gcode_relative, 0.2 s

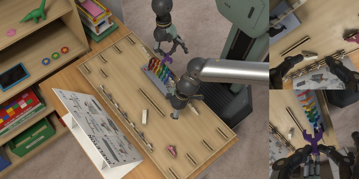R 486 -51 296, 5 25 -97, -94 34 4, 8, tips 0 -12 144, 23 80 144, 0 14 146, -23 77 145. L 596 121 182, 10 -15 -98, 64 77 -5, 43, tips 0 31 145, 23 -102 130, 0 -30 146, -23 -103 129. Base. Camera 971 438 1258, -25 -40 -88, -79 61 -5

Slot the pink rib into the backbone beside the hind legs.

T1 G91 G1 X-2.8 Y28.7 Z-45.3 A0.1 B-0.3 C10.2 S0.0
T1 M100 (index) 0.0 -2.5 1.0
T2 G91 G1 X28.4 Y36.7 Z-17.5 A-0.1 B-0.2 C14.8 S43.4
